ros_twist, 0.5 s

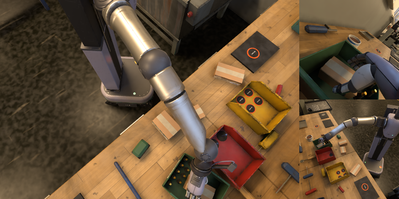R 409 -735 52, 28 -19 -94, -42 -90 5, 66, tips 12 0 105, 18 79 105, 3 79 105, -11 79 102. Camera 224 -648 772, -2 32 -95, 100 6 0

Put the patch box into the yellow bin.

twist: {linear: {x: -0.009, y: 0.102, z: 0.134}, angular: {x: -0.09, y: 0.09, z: 0.35}}
gripper: {position: 0.073}
thumb: {thumb_x: 0.000, thumb_y: -0.006, thumb_z: 0.000}
index: {index_x: 0.000, index_y: 0.006, index_z: 0.000}
middle: {middle_x: 0.000, middle_y: 0.007, middle_z: 0.000}
ring: {ring_x: 0.000, ring_y: 0.007, ring_z: 0.000}
